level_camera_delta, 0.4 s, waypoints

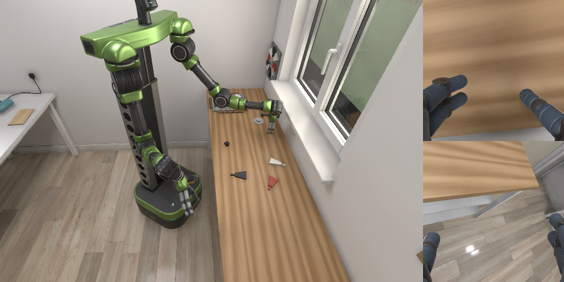R -69 931 582, 44 70 -56, -18 -54 -82, 126, tips 0 -75 146, 12 74 147, -12 74 147. L 426 1031 1259, -1 100 -3, 20 3 98, 63, tips 0 41 145, 12 -39 147, -12 -39 146. Base. Camera 1092, 1 67 74, 100 -1 0

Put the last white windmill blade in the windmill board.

R496508487501500499500t500500500i500500500m500500500 L497496488502500500501t500500500i500500500m500500500 B539419401
